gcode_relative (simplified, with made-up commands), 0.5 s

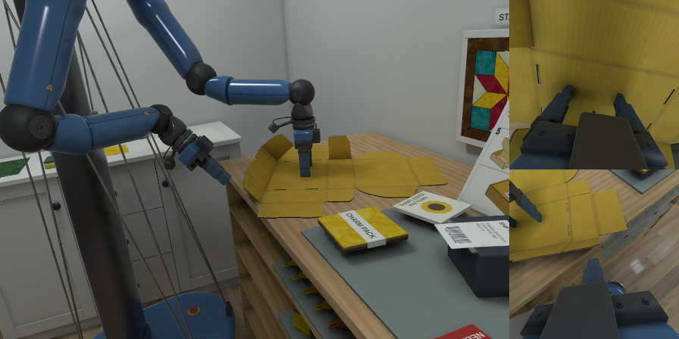R 295 -151 66, 66 -15 -74, -23 -97 0, 0. L 529 0 15, 0 0 -100, -23 -97 0, 80. Base. Camera 372 -1106 419, 0 94 -33, 99 -4 -10

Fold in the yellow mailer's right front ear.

T1 G91 G1 X38.6 Y-7.6 Z-28.3
T2 G91 G1 X0.0 Y0.0 Z0.0 A0.0 B0.0 C0.0 S80.4
